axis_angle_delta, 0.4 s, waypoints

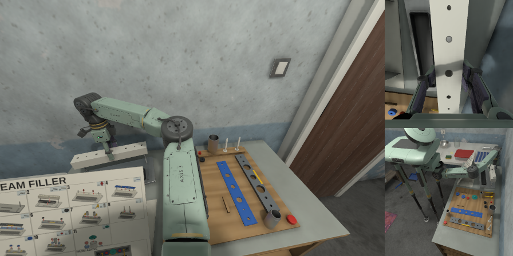R 756 294 916, 0 0 -100, 98 17 0, 52. Base. Head -9 34. Camera 244 -13 1361, 82 -12 -55, -15 -99 0

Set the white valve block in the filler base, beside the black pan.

position: 0.0 0.0 -0.6; gripper: 4.0
base: 0.0 0.0 0.0
